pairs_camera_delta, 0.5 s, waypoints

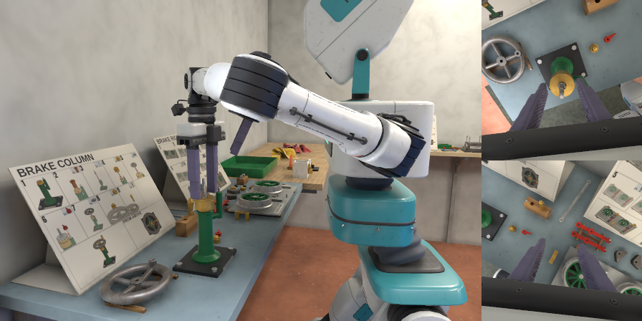R -20 -36 1090, -41 90 14, -4 -18 98, 60. L -89 73 804, 1 98 18, 51 -16 84, 54. Camera 1219, -1 -98 -18

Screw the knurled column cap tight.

R: position x=-1 y=+1 z=-1 | L: position x=+0 y=-1 z=+0 rotation rx=-0.6 ry=-62.8 rz=-11.5
